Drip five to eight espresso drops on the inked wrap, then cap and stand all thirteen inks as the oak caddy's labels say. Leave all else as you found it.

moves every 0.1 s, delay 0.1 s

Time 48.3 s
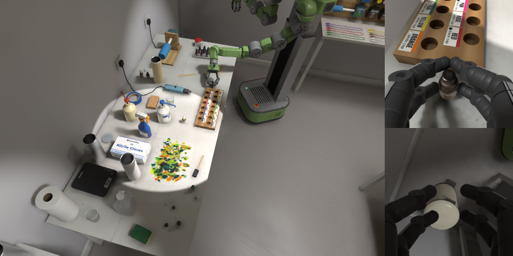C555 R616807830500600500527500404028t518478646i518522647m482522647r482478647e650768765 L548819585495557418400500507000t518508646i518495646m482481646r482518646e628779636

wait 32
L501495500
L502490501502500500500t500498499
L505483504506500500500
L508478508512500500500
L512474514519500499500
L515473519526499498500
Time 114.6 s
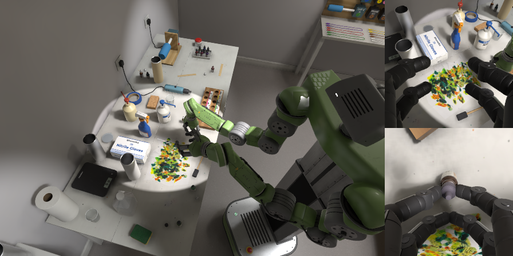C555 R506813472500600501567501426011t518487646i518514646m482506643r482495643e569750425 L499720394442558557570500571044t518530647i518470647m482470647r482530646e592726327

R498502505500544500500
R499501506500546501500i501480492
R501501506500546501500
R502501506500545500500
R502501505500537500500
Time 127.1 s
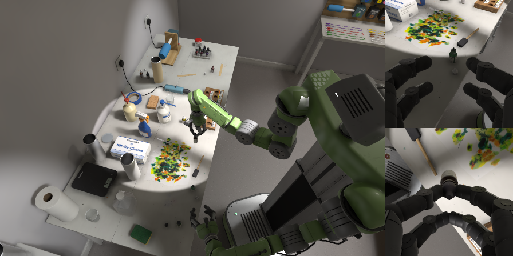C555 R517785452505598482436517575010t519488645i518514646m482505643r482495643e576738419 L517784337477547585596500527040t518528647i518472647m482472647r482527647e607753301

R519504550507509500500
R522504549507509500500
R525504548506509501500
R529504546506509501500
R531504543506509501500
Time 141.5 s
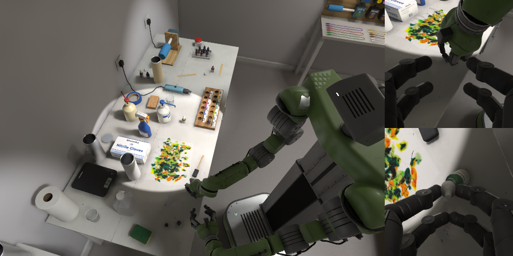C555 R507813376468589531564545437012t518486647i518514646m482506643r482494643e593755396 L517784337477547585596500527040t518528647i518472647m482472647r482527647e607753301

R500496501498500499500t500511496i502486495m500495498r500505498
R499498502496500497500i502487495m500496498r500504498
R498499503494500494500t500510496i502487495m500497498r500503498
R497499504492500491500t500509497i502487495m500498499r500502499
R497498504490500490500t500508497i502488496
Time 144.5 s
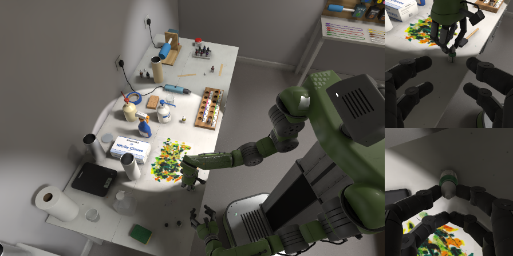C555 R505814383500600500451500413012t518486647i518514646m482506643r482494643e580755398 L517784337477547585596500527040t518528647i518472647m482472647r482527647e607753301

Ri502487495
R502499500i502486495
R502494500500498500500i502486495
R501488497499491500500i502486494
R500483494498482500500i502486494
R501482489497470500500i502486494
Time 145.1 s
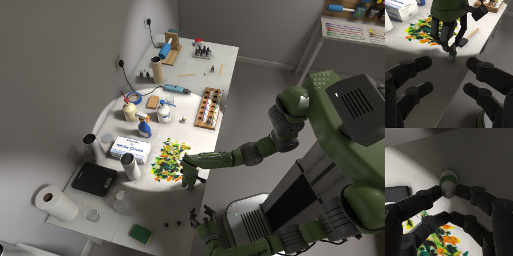C555 R505811382500600499459499409012t518486646i518514646m482506643r482494643e580754398 L517784337477547585596500527040t518528647i518472647m482472647r482527647e607753301

R501483485495459500500i502486494
R502484482494452501500i502486494
R503484481493449502500i502486494
R505484482493449503500i502486494
R506484483493449504500i502486494e500486499 Le499501500
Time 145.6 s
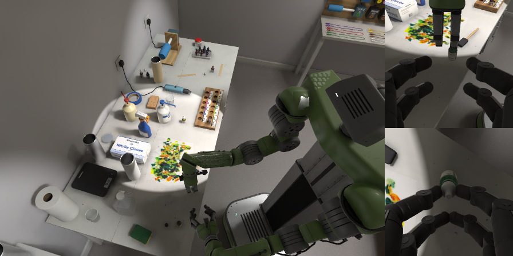C555 R505802374503599490536490407012t518486647i518514646m482506643r482494643e579749397 L517784337477547585596500527040t518528647i518472647m482472647r482527647e607753301

R507484483492449505500i502486494
R508484484492449506500i502486494
R509484486492449508500i502486494
R510484487491449509500i502486494
R510484489491450509500t501510496i502486494
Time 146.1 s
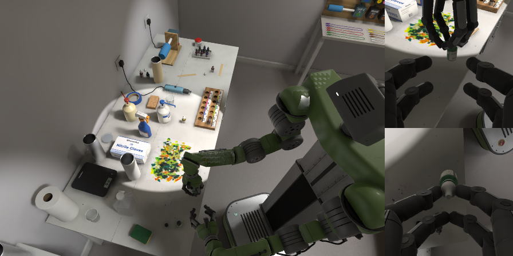C555 R509794365505598480596490474012t518486647i518514646m482506643r482494643e580743396 L517784337477547585596500527040t518528647i518472647m482472647r482527647e607754301

R510484490491450510500i502486494e503497501
R510484491491450512500i502486494e503501501
R510485493490450513500i502486494e503502501
R509485494490451513500i502486494e502501502 Le500497500
R508486495490451514500i502486494e501501501
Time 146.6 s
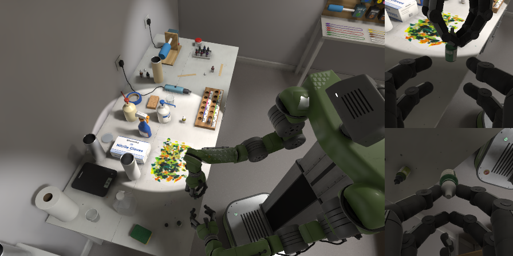C555 R514786360508595470579513560012t518486647i518514646m482506643r482494643e583741397 L517784337477547585596500527040t518528647i518472647m482472647r482527647e607754301

R506487496490452516500i502486494e501500502
R505488497489452517500i502486494e500500502
R504488497489453517500i502486494e499499501
R503489497489454518500i502486494e497499501
R502490496490458518500i502486494e497498501
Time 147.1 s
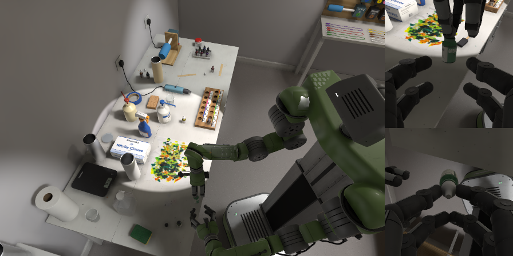C555 R516779357511591460501540592012t518486647i518514646m482506643r482494643e583742398 L517784337477547585596500527040t518528647i518472647m482472647r482527647e607754301

R501491497491464515500i502486494 Lt500501500i500499500m500499500r500502500
R501494498494476510500i502486494 L501498501
R500497499496487506500i502486494 L500498502r500501500
R501499500498494503500i502486494 L499499506500500501500
R501499500i502486494 L498502511
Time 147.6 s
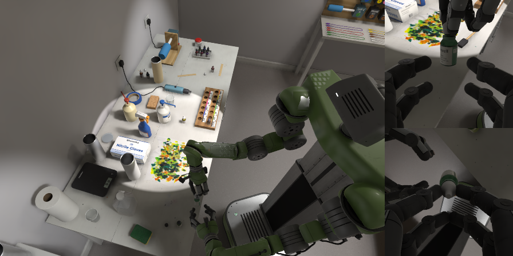C555 R516776356512588455452545575012t518486647i518514646m482506643r482494643e582740398 L517784337476547585596500527041t518529647i518471647m482471647r482529647e607753301

Ri502486494 L497505516
Ri502486494 L496508517
Ri502486494 L496507514
Ri502486494 L498505510t500497500i500503500m500503500r500497500
Ri502486494 L500503506t500491500i500509500m500509500r500492500
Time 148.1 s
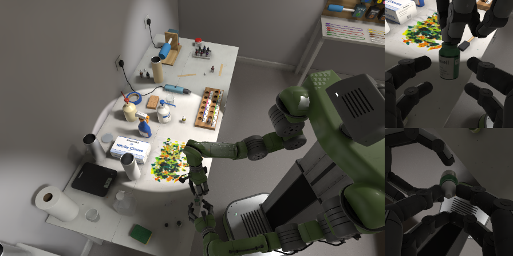C555 R516776356513588455451545574012t518486647i518514646m482506643r482494643e582740398 L515787345476547585596500527041t518529647i518471647m482471647r482529647e606754303

Ri502486494 Lt500487500i500512500m500513500r500488500
Ri503486494 Lt500487500i500512500m500513500r500488500
Ri503486494 L501499500t500494500i500511500m500508500r500488500
Ri503486495 Lt500500499i500500499m500506500r500495500
Ri503485495 Lt500496498i500505498m500502499r500499499
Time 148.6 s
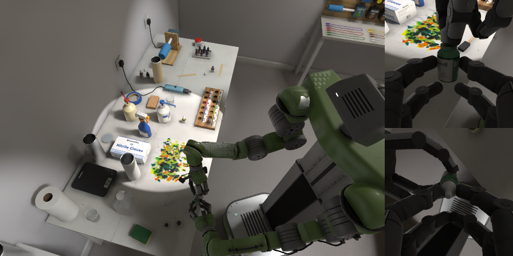C555 R516776356513588455451545574012t518486647i518514646m482506643r482494643e582740398 L515788346476547585596500527022t518518648i518480648m482486647r482514647e606755303

Ri503485495r500505498 Lt500483494i500520492m500517493r500485493
Ri503485494 Lt500473488i500536482m500530482r500471483
R501499500500502500500i503486494r500504498 Lt500465480i500547470m500538472r500462473
R502499498501509496500i503486494 Lt500467481i500546471m500532477r500469478
R503499497503519490500i503486495m500497499 Lt500469482i500545472m500530479r500471480
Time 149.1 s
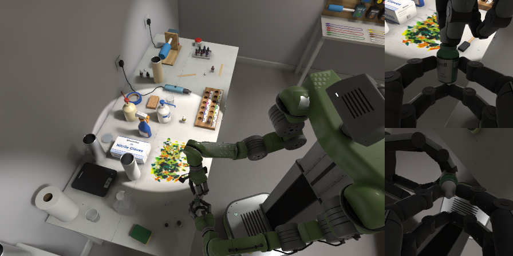C555 R516776356512588454453545576012t518486647i518514647m482506643r482494643e582740398 L515788346476547585596500527019t518515647i518480647m482496642r482505642e606755303

R503497495505532483500i503487495 Lt500470483i500544473m500529480r500471481
R502496493506542479500i503486494
R501496492506546477500i503486494
R499497492506547476500i503486494
R497497493507547475500i503487495r500503499
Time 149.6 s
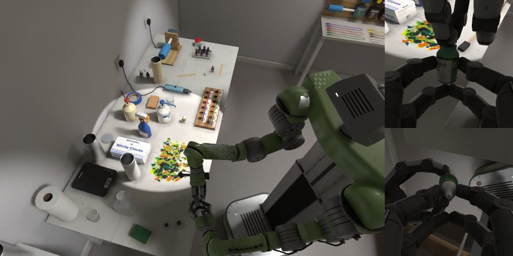C555 R517775353512588454525542587012t518486647i518514646m482507644r482494643e581743397 L515788346476547585596500527019t518515646i518480647m482496642r482505642e606755303

R496497493507548475500i503487495
R495498494507547476500i503486494m500496498
R494499495506547476500i503486494r500504498
R494499497506547476500i504487494
R493500499507547476500i504487495
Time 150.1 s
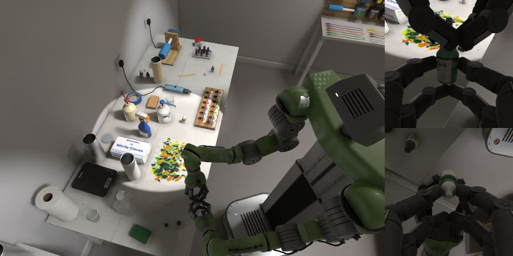C555 R514774350512588454593505535012t518486646i518514646m482506643r482494644e576746395 L515788346476547585596500527019t518515646i518480647m482496642r482505642e606755303

R493501500507547476500i504486494
R493502501506548476500i504486494m500496498
R494502502506548476500i504485494r500505498
R494503504507547476500t500510496i504485494e492502500
R495503505507546476500i504485494m500495498e494500501
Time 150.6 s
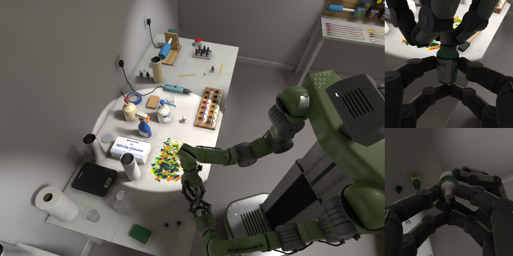C555 R509775350512588454580464452012t518486647i518514646m482506643r482494643e571750395 L515788346476547585596500527019t518515646i518480647m482496642r482505642e606755303

R497503506506547476500i504485494e496501502
R499504507506548476500i504485494e498502502
R500504508507547476500t500514495i504481492m500491496r500509496e500501502
R501504508507547476500t500523488i503468482m500479487r500521487e501501502
R503504507506547476500t500531481i503458471m500468477r500532477e502502503
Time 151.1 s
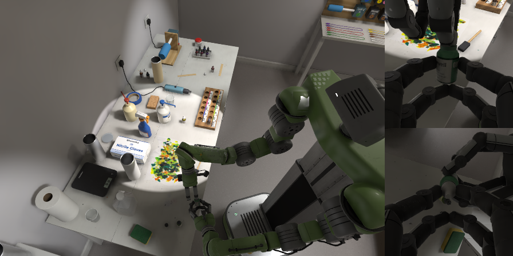C555 R508777354512588455498455411011t518487647i518514646m482506643r482494643e570750395 L515788346476547585596500527019t518515646i518480647m482496642r482505642e606755303

R505503507506547476500t500531481i503457471e504502503
R506502507507547476500i503457471e505500503
R507502506507547476500i503456470m500469478r500531478
R508502505507547476500i503456470
R509501503507547476500i503456470
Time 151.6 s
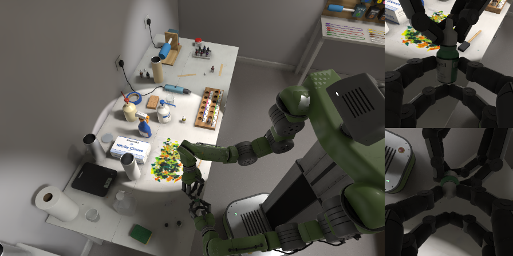C555 R510779357512588455417484447010t517488646i518514646m482505642r482495642e573751397 L515788346476547585596500527019t518515646i518480647m482496642r482505642e606754303

R509499502506546477500i503456470
R508499501505538481500i503456470
R506499500504527485500t501530482i503457471
R504499500502515492500i502457471 Li499545472r500471480
Ri502457471
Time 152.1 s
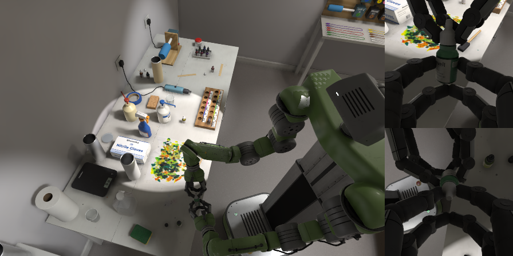C555 R513778358512588455402518509010t517488646i518514646m482505642r482495642e576752397 L515788346477547585596500526019t518515646i518480647m482496642r482505642e606754303

R502500500500501499500i502457471 Li499546471m500530479r500470480
Ri502457471
Ri502457471
R502500500500502499500i502457471
R503499499502512494500i502457471
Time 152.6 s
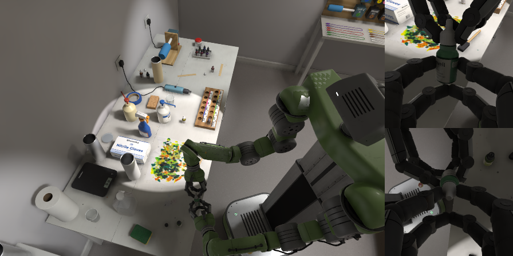C555 R513778358512588455403519511010t517488646i518514646m482505642r482495642e576752398 L515788346477547585597500526019t518515646i518480647m482496642r482505642e606754303

R505498499503521489500i502457471
R504499499503516492500i502457471
Ri501457471 Li499547470r500470479
R502499500500501499500i501457471
Ri501457471 Li499548469m500531478
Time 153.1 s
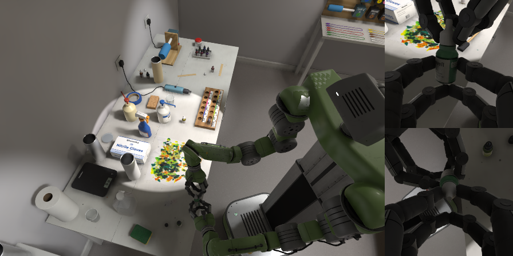C555 R514778357512589455409528531010t516488646i518514646m482505642r482495642e577752397 L515788346477547585597500526019t518514646i518479648m482496642r482505642e606754303

hold
Lt501477489i499539479m500524484r500476485
Lt500492497i500515495m500509496r500491496
Lt500501500i500499500m500499500r500500501
Lt500501500r500501500
Lt500501500i500498500m500499500r500501500
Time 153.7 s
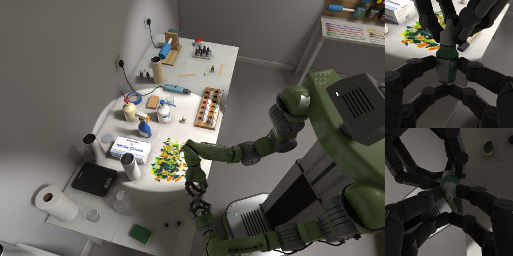C555 R514778357512588455410529531010t517488646i518514646m482505642r482495642e577752398 L515788346477547585597500526021t518516646i518478648m482494643r482506643e606754303

Lt500501499i500498499m500499499r500502499
Lt500505500i500495500m500493501r500508501
Lt500512500i500492499m500483502r500516502
R501500500 Lt500513500i500495499m500482503r500516503
Lt500507500i500498499m500486502r500513502
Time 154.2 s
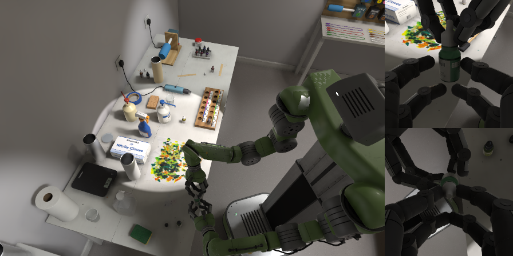C555 R515778357512588455410529532010t518488646i518514646m482505642r482495642e577752398 L514787346476547585596500527033t518523646i518474648m482487644r482514644e606754303

Ri500456470 Lt501500500
Lm500496501r500504501
R501498501
R500497503 L502498498
R499495508501501500500 L503496494
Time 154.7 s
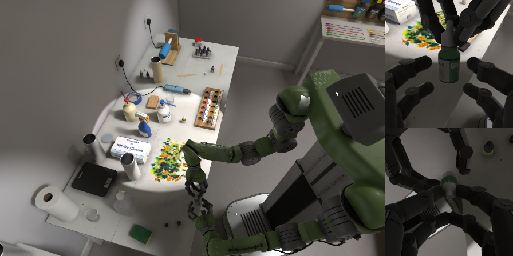C555 R514778357513588455410529531010t518488646i518514646m482505642r482495642e577752398 L515788346476547585596500527041t519528646i518472647m482473646r482527646e606754303

R495495519502503499500 L504494489
R491496531503504499500 L505492486
R490500542504505499500 L505491485
R489503550504506499500 L505491487
R491504554505506498500 L503494491
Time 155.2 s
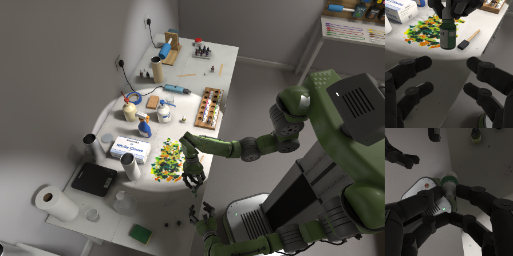C555 R511777370511590457412529537010t518488646i518514646m482505642r482495642e577746400 L516785340476547585596500527040t519528646i518472647m482472647r482528647e607753302

R494504555505506498500 L502497495
R499504556506507499500
R502504556506507499500 L502499499
R506504555506507499500
R509503555506507498500
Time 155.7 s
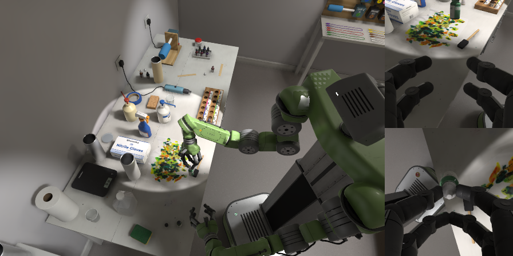C555 R508779399509593464418528550010t518488646i518514646m482505642r482495642e576739407 L517783337476547585596500527040t519528646i518472647m482472647r482528647e607753302

R512504555506507498500
R514503554505507499500
R516503553505507499500
R517503553506506499500
R515503554506506499500
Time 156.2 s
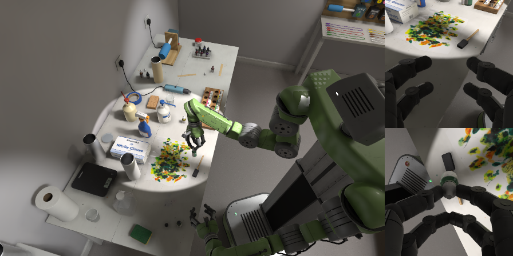C555 R514782428508595470426526562010t518488646i518514646m482505642r482495642e578736414 L517783337476547585596500527040t519528646i518472647m482472647r482528647e607753302

R511503554506507499500
R506503554506507499500
R503503555506507500500
R504503556505507500500
R506503555505508500500
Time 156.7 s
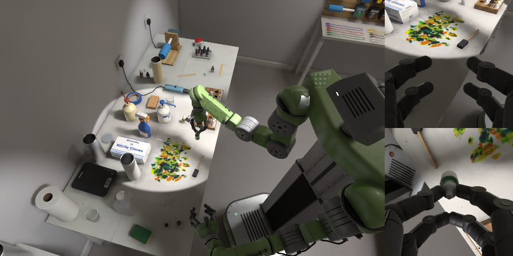C555 R519784457506597478435521573010t518488646i518514646m482505642r482495642e575736423 L517783337476547585596500527040t519528646i518472647m482472647r482528647e607753302

R509503554506508500500
R511502554506507500500
R514502553506507500500 L501499499
R517502552506507501500
R520503551506507501500
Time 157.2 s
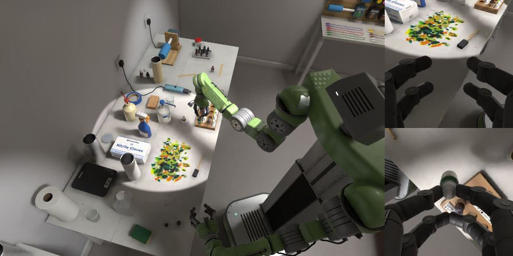C555 R524786486504599485446515583010t518488646i518514646m482505642r482495642e571736438 L517783337476547585596500527040t519528646i518472647m482472647r482528647e607753302

R523503551505507501500
R526503549505508501500
R528503547506508501500
R531503546506507501500
R533503544505507501500
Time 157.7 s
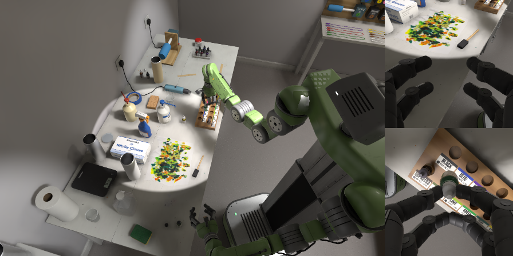C555 R536788512502600492457508590010t518488646i518514646m482505642r482495642e573736451 L517783337476547585596500527040t519528646i518472647m482472647r482528647e607753301

R531502538505507501500
R527502531504506501500
R519501521503504501500
R511500512
R505499505502501500500
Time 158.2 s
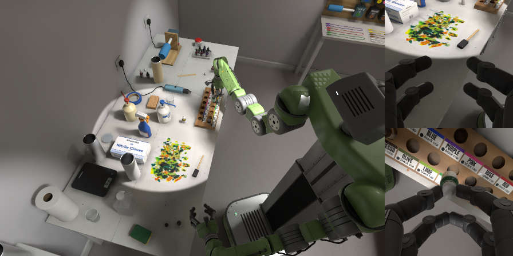C555 R550790531500600498467502594010t518488646i518514646m482505642r482495642e579734461 L517783337476547585596500527040t519528646i518472647m482472647r482528647e607753301

hold
hold
hold
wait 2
R501498498
hold
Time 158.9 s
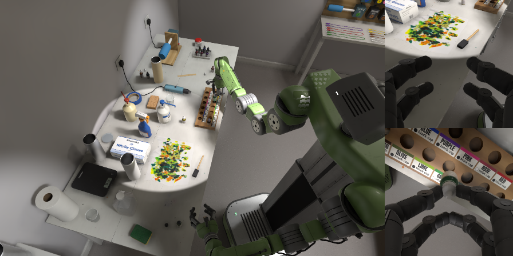C555 R551790533500600500468500595010t518488646i518514646m482505642r482495642e579734461 L517783337476547585596500527040t519528646i518472647m482472647r482528647e607753301

hold
hold
R501504499500498500500
R501510499500497500500
R500518500499495500500
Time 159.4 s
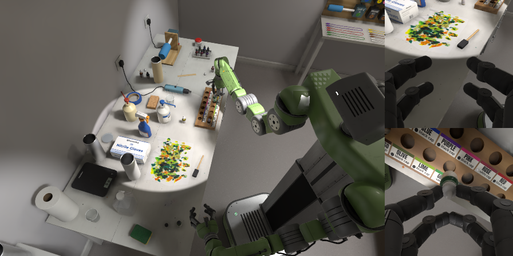C555 R551792532500600500466500594010t518488646i518514646m482505642r482495642e579734461 L517783337476547585596500527040t519528646i518472647m482472647r482528647e607753301

R499524501499494500500t501530483i499456469
R499529500500493500500
R499529500500494500500
R500526499500496500500
R500520499
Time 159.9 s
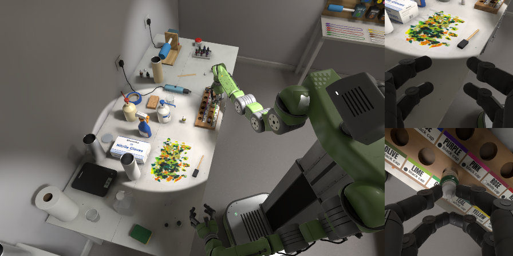C555 R550805533501600498457502590010t518488646i518514646m482505642r482495642e578737462 L517783337476547585596500527040t519528646i518472647m482472647r482528647e607753301

R501514499501499501500
R501509500
R502505499
R502502499500500500500
hold
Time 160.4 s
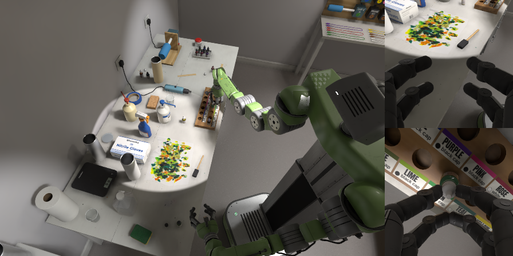C555 R550812533500600499456501590010t518488646i518514646m482505642r482495642e578738462 L517783337476547585596500527040t519528646i518472647m482472647r482528647e607753301

R501500499
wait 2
Rt500516493i499475488m500483491r500517491
Rt500501500i500499500m500499500r500501500
Rt500499500i500501500m500501500r500499500
Rt500499500i500501500m500501500r500499500
Rt500498499i500501499m500501499r500499499
Rt500498500i500502500m500502500r500498500
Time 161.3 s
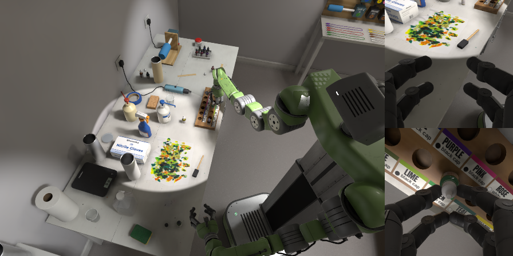C555 R550812533500600499456501590015t518486647i518516646m482507643r482493643e578738463 L517783337476547585596500527040t519528646i518472647m482472647r482528647e607753301

Rt500493499i500507500m500509501r500490501
Rt500493500m500511502r500488502
Rt500495500i500504500m500511502r500489502
Rm500507502r500493502
R501497499m500504502 L501497499
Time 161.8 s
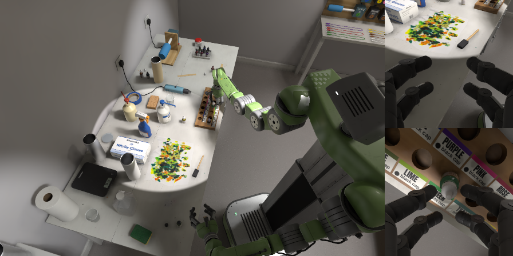C555 R550812533501600499456502590028t518478646i518522646m482517645r482482645e578738463 L517783337476547585596500527040t519528646i518472647m482472647r482528647e607753301

R501493499r500498501 L501493499
R500487497m500501501 L501489500
R498481493500498500500m500501500 L501487500
R493479484500496500500 L502488499
R487479473500493500500 L501491499
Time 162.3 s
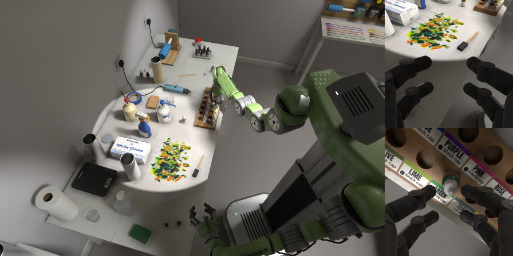C555 R549807532501600499455501589029t518478646i518522646m482521647r482479646e578738461 L517779338476547585596500527040t519528646i518472647m482472647r482528647e607752301

R481481462500490500500 L501494499
R477482456499488500500
R475484452499487500500
R475484451499487500500
R475484451499487500500
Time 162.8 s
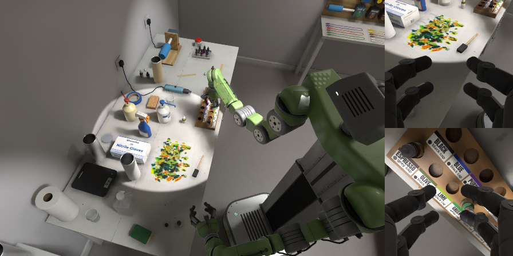C555 R539798513500600500439501580029t518478646i518522646m482522646r482479646e577745446 L517777337476547585596500527040t519528646i518472647m482472647r482528647e607751301

R474484451499487500500
R474484450499487500500
R474484450499487500500e496494476 Le500501500
R474484451499487500500
R474484451499487500500
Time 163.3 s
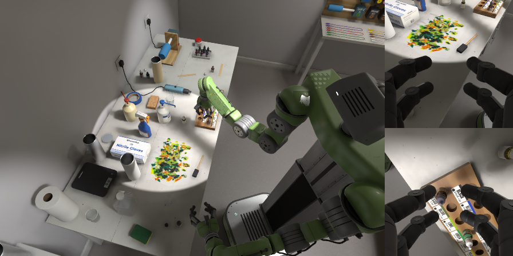C555 R525790487500600500423500564029t518478646i518522646m482522646r482479646e575745432 L517777337476547585596500527040t519528646i518472647m482472647r482528647e607751302

R474485451499487500500
R474484451499487500500
R475484451499487500500
R475484451499487500500
R475484450499487501500
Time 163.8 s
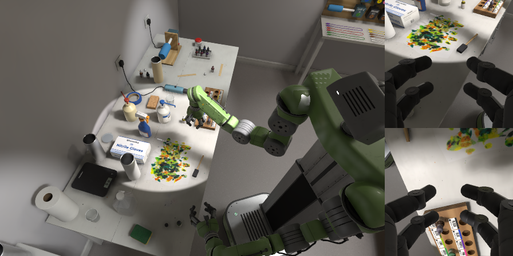C555 R511782462501600500410501543029t518478646i518522646m482522646r482479646e572742421 L517777337476547585596500527040t519528646i518472647m482472647r482528647e607751302

R475485450499487501500
R478488449500487500500
R480492448500487500500
R483497446499487501500
R485500444499487501500
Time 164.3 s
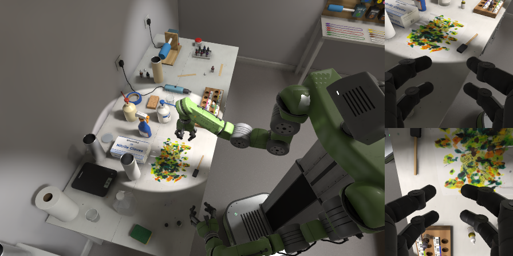C555 R498775435501600500402501521029t518478646i518522646m482522646r482479646e567738413 L517777337476547585596500527040t519528646i518472647m482472647r482528647e607751302

R486502444499487500500
R486501444500487500500
R486502445500487501500
R486502444499487501500
R486501444499487500500
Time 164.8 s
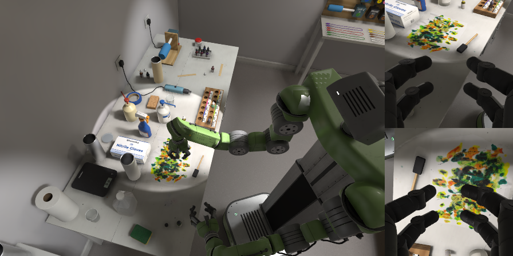C555 R490776406501600501400501497029t518478646i518522646m482522646r482479646e562739403 L517777337476547585596500527040t519528646i518472647m482472647r482528647e607751302

R486501444499487500500
R486502443499487501500
R487502443499487501500
R487501444499487501500
R486501444500487501500
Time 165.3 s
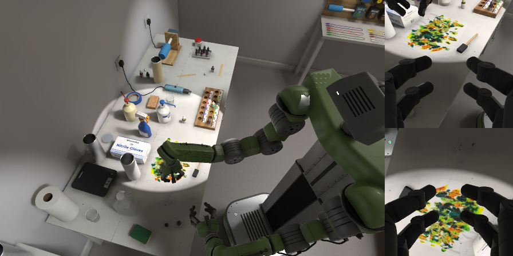C555 R482778376501600500404501473029t518478646i518522646m482522646r482479646e554739391 L517777337476547585596500527040t519528646i518472647m482472647r482528647e607751302

R486502444500487501500
R486502444499487501500
R487501447499488501500
R488500453499490501500
R491500463499492501500
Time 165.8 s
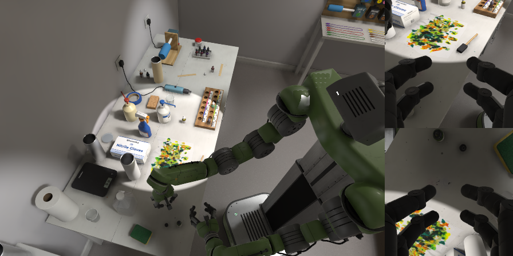C555 R474779347501600501412501452029t518478646i518522646m482522646r482479646e543733376 L517777337476547585596500527040t519528646i518472647m482472647r482528647e607751302

R495500477499494501500
R498500490
hold
hold
hold
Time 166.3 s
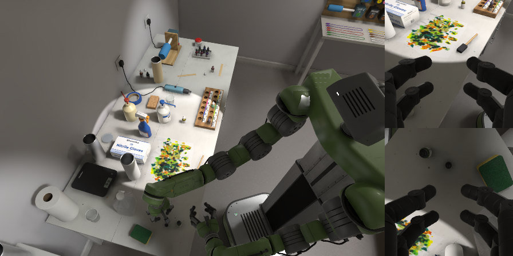C555 R471779335500600501417500444029t518478646i518522646m482522646r482479646e540728370 L517777337476547585596500527040t519528646i518472647m482472647r482528647e607751302

hold
hold
hold
R501499502
hold
hold
